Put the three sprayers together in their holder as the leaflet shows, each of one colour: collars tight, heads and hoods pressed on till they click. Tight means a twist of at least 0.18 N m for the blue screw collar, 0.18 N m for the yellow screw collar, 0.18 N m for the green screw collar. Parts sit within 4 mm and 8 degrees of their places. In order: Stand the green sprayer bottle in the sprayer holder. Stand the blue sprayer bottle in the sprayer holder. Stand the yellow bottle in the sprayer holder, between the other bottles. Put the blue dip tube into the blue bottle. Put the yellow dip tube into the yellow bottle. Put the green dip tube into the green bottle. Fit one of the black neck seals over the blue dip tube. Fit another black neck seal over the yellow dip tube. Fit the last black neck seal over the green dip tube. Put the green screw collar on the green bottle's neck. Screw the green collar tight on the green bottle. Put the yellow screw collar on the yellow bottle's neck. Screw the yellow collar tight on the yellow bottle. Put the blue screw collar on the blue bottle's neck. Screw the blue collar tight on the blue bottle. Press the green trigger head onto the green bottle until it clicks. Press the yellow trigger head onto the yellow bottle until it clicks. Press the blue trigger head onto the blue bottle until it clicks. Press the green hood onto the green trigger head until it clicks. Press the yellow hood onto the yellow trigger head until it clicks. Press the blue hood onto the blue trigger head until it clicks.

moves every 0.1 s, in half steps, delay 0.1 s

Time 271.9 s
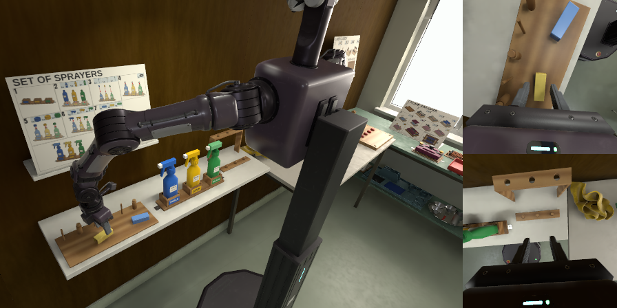C532 R547662567487598513571500570040e624563563 L410711429509598515585500447043e446584392

hold
hold
L501500501
L503498503
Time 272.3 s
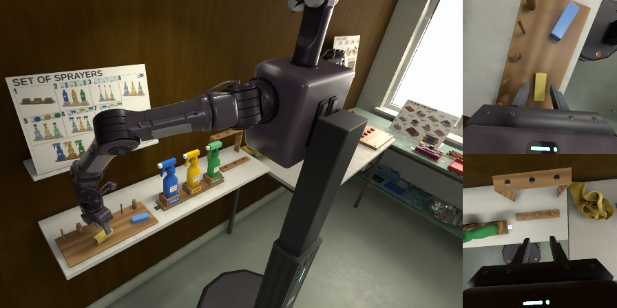C532 R547662567487598513571500570040e624563563 L410711429509598515585500447043e446584393

hold
hold
hold
L504506498
L506516500500498500500
